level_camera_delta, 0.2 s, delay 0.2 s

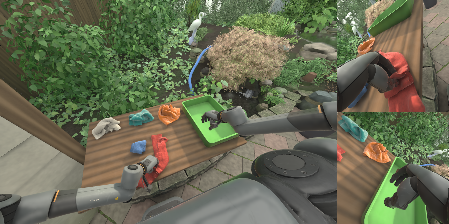R 246 572 421, 0 100 0, -33 0 94, 45, tips 16 16 124, 26 77 125, 6 78 125, -15 78 121. L -90 725 211, 0 100 3, -51 2 -86, 11, tips 17 -34 123, 25 -61 124, 6 -62 124, -14 -62 121. Base. Camera 746, 0 73 68, 100 0 0

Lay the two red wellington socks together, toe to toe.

R500500500500500500501t500500500i500500500m500500500r500500500 L502502505498500502518t500516501i501494501m500494501r499494500 B500500500
